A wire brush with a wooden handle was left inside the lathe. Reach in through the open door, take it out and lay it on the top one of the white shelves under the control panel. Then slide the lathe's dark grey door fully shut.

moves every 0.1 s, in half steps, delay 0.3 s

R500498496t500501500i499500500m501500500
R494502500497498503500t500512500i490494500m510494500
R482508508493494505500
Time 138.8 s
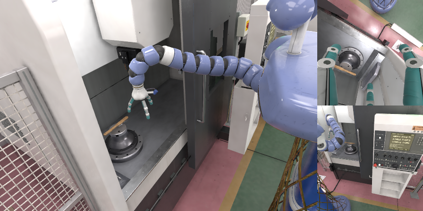C534 R459667494500600500443500418142t500418647i571541647m429541647e522604509

R465520519489488509500t500510499i491495499m509495499
R448530531484482513500t500507499i491495499m509495499
R434540539481476521500t500506500i490495500m510495500
R424546547479472526500t500505500i490494500m510494500
R424552552481468527500t500506500i489494500m511494500
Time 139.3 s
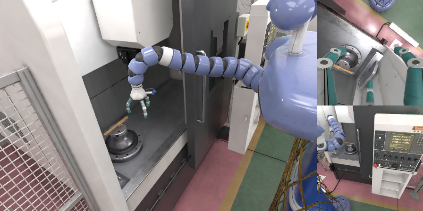C534 R455669496497600495447494415121t500431647i559534647m441534647e521606512

R426550555485468530500t500507500i490494500m510494500
R430548556490466533500t500508500i490494500m510494500
R434544554495466535500t500508500i490494500m510494500
R438540554500466537500t500509500i490494500m510494500
R445540554502468536500t500509500i495497500m505497500
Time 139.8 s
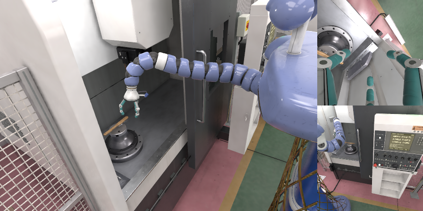C534 R438679507483596477471473408091t500441646i544526647m456526647e516617523

R450536551507470536500t500511500i496497500m504497500
R456532549511470537500t500512500i497498500m503498500
R461528547514472538500t500501500
R465526545516474539500t500506499i488494497m512493497
R470522543521476539500t500504500i499499500m501499500
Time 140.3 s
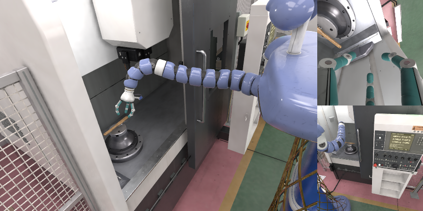C534 R424688519466589470503469405065t500456647i534519647m466519647e514631532

R472520542524480537500t500510499i492495498m508495498
R474518537528482536500t500502500i504502501m496503501
R476516532531484532500
R479516526535488531500t500498501i505503501e525550481
R479512526538490529500e522546475
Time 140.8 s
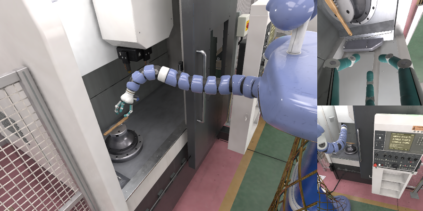C534 R415693530447581473528487405047t500466646i526515645m474515645e517645535

R481508521541492526500e522536469
R479506517542494523500
R481504512543496521500m499500500
R482500508545496518500
R483498505546496517500e511522459
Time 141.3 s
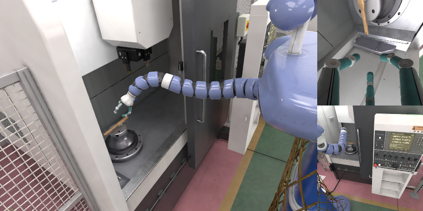C534 R410697536434574487536516408055t500464647i531517646m470518646e521655532

R484500503547496513500e502534447
R483498501545496514500e497550441
R483502501544496512500e496546445
R485502500545498509500e495536452
R483498501547496508500e498528460
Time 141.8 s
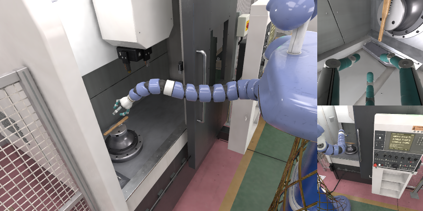C534 R406697540424565507535550421055t500464647i531518646m469518646e524660523

R484500498547496508500e498528464
R482500499547494508500e495534467
R480502500547494508500
R477502501547492508500
R472504505544494507500
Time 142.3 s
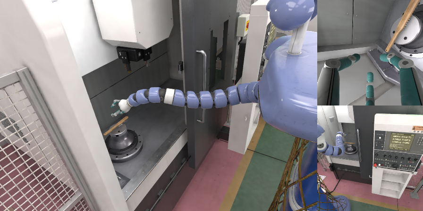C534 R402697542419553525533577445056t500464647i531518646m469518646e524667513

R470508511540494507500
R470510511533494506500
R473508509524496505500
R481502506515496505500
R491500504
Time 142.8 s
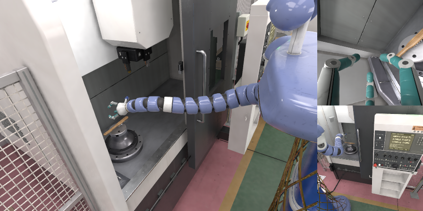C534 R395698543414536537530593478056t500464647i531518646m469518646e522676507

hold
hold
hold
hold
hold
R502496495
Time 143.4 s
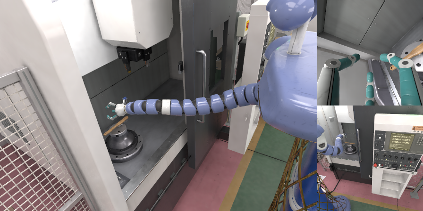C534 R391699545413531538528595487056t500464647i531518646m469518646e519679508

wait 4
R500502496
R500512496e497518497
R501526497e498534496
R501542497e497546499
R501552497e497552499
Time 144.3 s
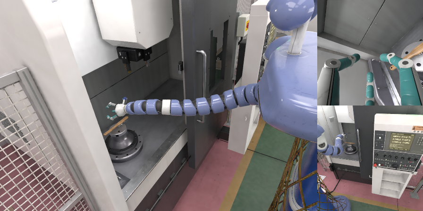C534 R391699545413531538528595487056t500464647i531518646m469518646e519679507

R502552495e497550499
R502544495e500544500
R502538495e498542501
R500540496e496542502
R501538497e499540503
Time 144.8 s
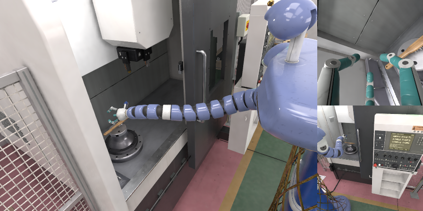C534 R391710545413531538528595487056t500464647i531518646m469518646e519689507

R500540496502500499500e496540502
R501540497e498542501
R500540496e496542502
R501544497e499546503
R501546497e499548503
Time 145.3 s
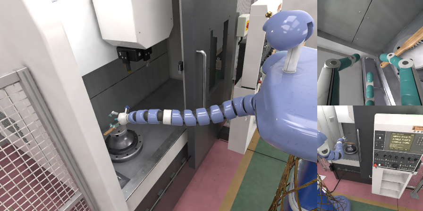C534 R391719545413531538528595487056t500464647i531518646m469518646e519698506

R501548497e499550503
R501548497e498550501
R501544497e498546501
R501540497e498542501
R500536496e498540501
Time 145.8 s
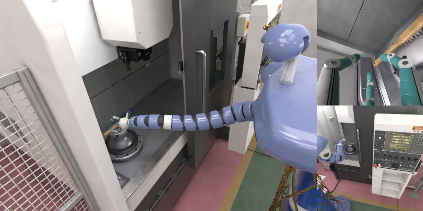C534 R391730545413531538528595488056t500464647i531518646m469518646e519708506

R500540496e499544503
R501542497e499546503
R501538497e500542504
R501526497e499530503
Re499516503
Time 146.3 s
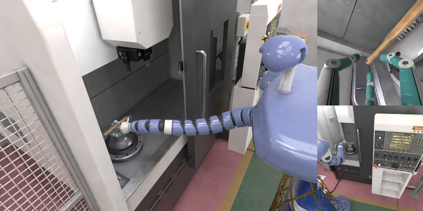C534 R391740545413531538528595488056t500464647i531518646m469518646e519718506

hold
hold
hold
R494504502
R485510506
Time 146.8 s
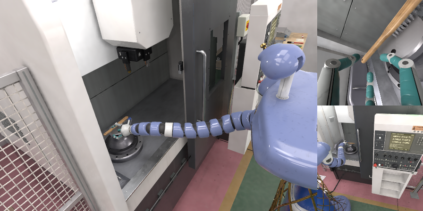C534 R391744545413531538528595488056t500464647i531518646m469518646e519725507

R474516511
R468518511
R465520515
R465520515500502500500
R467512514
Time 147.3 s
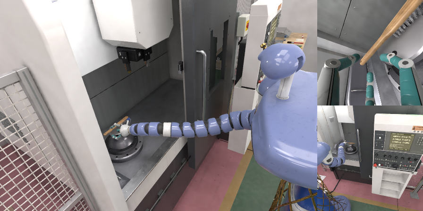C534 R388746546413531538528595488056t500464647i531518646m469518646e516724508

R471502512
R476500510
R483500507t500506499i496498500m504498500
R491498504
Rt500505500
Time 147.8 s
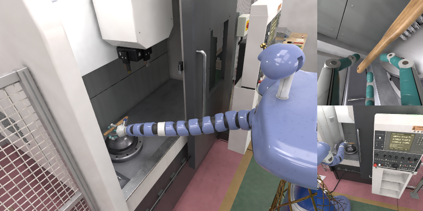C534 R380749550413531539528595488056t500464647i531518646m469518646e508722510

R502496499498500501500t500504500i496498500m504498500
R501498497494502502500t500504500i496498500m504498500
R501498497494502502500t500504500i496498500m504498500
R501498497494502502500t500504500i496498500m504498500
R502498499494502502500t500504500i496498500m504498500
